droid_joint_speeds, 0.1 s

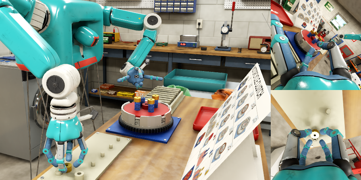R joints 80 94 -122 97 -76 45 -98, 336 -570 883, -1 0 -100, 28 -96 -1, 34, tips 0 -23 123, 23 0 123, 0 24 123, -24 0 123. L joints 84 25 -127 113 -55 -72 -39, 388 -44 979, 52 -85 1, 0 2 100, 12, tips 0 13 123, 96 0 109, 0 -13 123, -93 0 111. Torso joints 509. Base. Camera 657 -1074 1242, -26 92 -28, 96 28 2

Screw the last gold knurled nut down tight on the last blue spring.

[-0.12, -0.11, 0.00, -0.07, 0.01, -0.13, 0.01, 0.77, 0.000, 0.032, 0.000, -0.041, 0.000, 0.000, 0.000, -0.044, 0.003, 0.041, 0.000, 0.002, 0.00, 0.00, 0.00, 0.00, 0.00, 0.00, 0.00, 0.90, 0.000, 0.000, 0.000, 0.000, 0.000, 0.000, 0.000, 0.000, 0.000, 0.000, 0.000, 0.000, 0.000, 0.000, 0.000, 0.00]
